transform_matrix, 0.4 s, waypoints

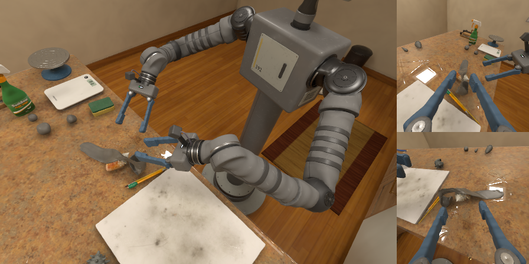R 650 -119 1015, 65 45 -61, 57 -82 0, 83. L 667 64 1096, 54 -72 -42, -80 -60 0, 35. Camera 766 425 1621, -40 -50 -77, -83 55 7
right matrix: 0.504 0.571 0.648 0.650 0.350 -0.821 0.451 -0.119 0.790 0.000 -0.613 1.015; gripper: 0.083
left matrix: 0.259 -0.798 0.545 0.667 -0.337 -0.603 -0.723 0.064 0.905 0.004 -0.425 1.096; gripper: 0.035

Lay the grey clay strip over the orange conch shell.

right matrix: 0.508 0.573 0.643 0.649 0.351 -0.820 0.453 -0.119 0.787 -0.004 -0.617 1.018
left matrix: 0.251 -0.798 0.548 0.668 -0.336 -0.603 -0.723 0.065 0.908 -0.003 -0.420 1.096
